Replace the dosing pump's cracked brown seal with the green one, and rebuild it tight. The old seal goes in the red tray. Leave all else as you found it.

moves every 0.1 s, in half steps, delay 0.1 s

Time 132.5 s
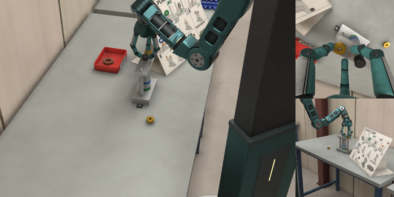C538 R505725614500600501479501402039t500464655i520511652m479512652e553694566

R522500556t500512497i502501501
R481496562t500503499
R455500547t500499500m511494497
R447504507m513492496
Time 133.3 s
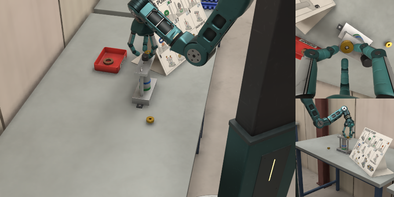C538 R502725617500600500483500401034t500476652i524514653m480512652e549693569

R525502510500452500500i498499499
R511502508500460500500
R505498506499480502500i502501501
hold
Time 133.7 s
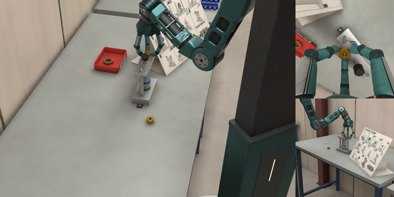C538 R506725619500600500512500401032t500475652i520512652m478513653e556695566

hold
hold
hold
hold
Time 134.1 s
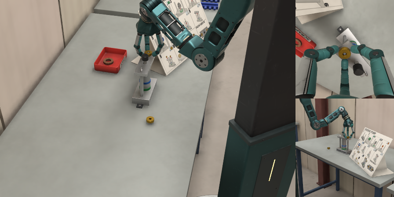C538 R506725618500600500513500401033t500475652i521512653m478513653e557695567

R503502502
hold
hold
hold
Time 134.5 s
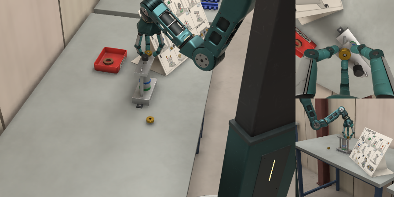C538 R506725619500600500513500401033t500475652i521512653m478513653e557695567

hold
Rt500503500i497498500m503498500
Rt500505500i495497500m505497500
Rt500505500
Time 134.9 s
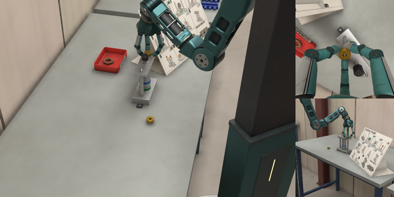C538 R506725619500600500513500401031t500477652i520512653m479512653e557695567

Rt500505500i495497500m501500499
Rt500507497i491495495m510494495
Rt500520489i475485483m527485483
R500500500500504500500t500526484i467481475m535480475
R500498500500518500500i469482477
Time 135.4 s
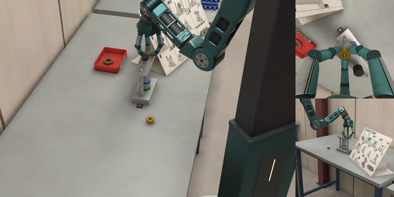C538 R506725619500600500513500401024t500480652i517510652m481511653e557696567

R498498499500534500500t500524486
R498498499501542498500t500526484i466481473m538478471
R498498499503544499500t500529481i463479468m541477466
R498498499502546501500t500532478i460477463m543475461
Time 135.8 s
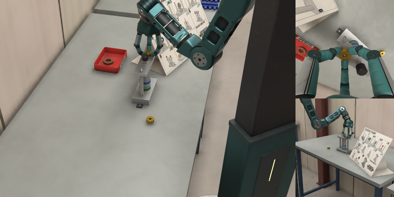C538 R506725619500600500492500400022t500482651i516509652m481511652e554695567

R498498499500546500500m542476462
R500498500500546500500
R500496500500542500500
R500496500500526500500
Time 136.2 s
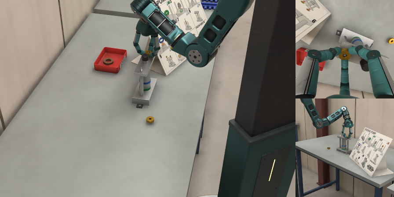C538 R506725619500600500460500409022t500482651i516509652m482511652e551693569

hold
R500496500500504500500
hold
Rt500525485i467482475m534480475
Rt500509496i487493494m513492494
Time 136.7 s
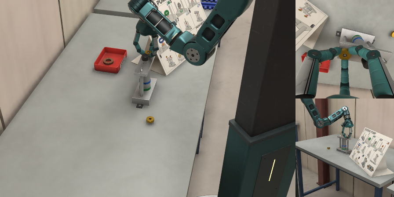C538 R506725619500600500450500413022t500482651i516509652m482511652e549692570

Rt500499500i500500501m500500501
R500498500t500499500i501500500m499500500
Rt500499499i501501499m499501499
Rt500499500i501501499m499501499
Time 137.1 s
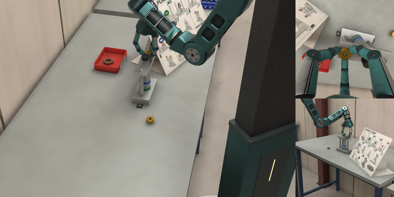C538 R506725619500600500450500414027t500480652i518511653m480512653e549692570

Rt500497499i502501499m498501499
Rt500497500
Rt500499500
Rt500499501i502501500
R500500500t500498501
Ri502501501
